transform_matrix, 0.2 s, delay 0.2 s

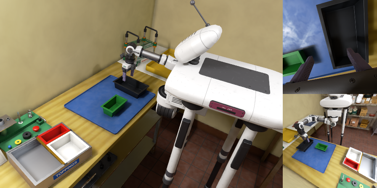R 620 -319 157, 1 1 -100, -20 -98 -1, 83. Base. Camera 70 1000 1039, 25 -77 -58, -92 -38 11
matrix: 0.980 -0.198 0.010 0.620 -0.199 -0.980 0.008 -0.319 0.009 -0.010 -1.000 0.157; gripper: 0.083
base: 0.000 0.000 0.000

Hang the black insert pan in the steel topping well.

matrix: 0.980 -0.198 0.011 0.618 -0.198 -0.980 0.003 -0.382 0.010 -0.006 -1.000 0.148
